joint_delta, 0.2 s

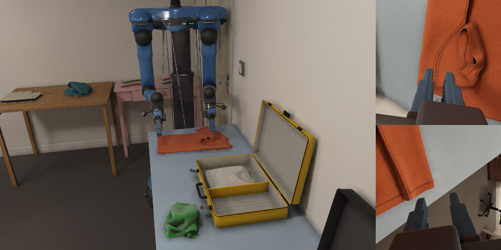R joints -24 -3 108 -8 -64 -78, 528 -45 103, 65 15 -74, 73 17 67, 33. L joints 4 -16 124 -5 -79 -81, 432 258 90, 47 11 -88, -86 -20 -48, 17. Torso joints 703. Base. Camera 2055 364 831, -91 -14 -40, -14 99 -4

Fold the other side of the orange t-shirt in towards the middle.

R500495509506476498505 L501536452507491500496 B500500500
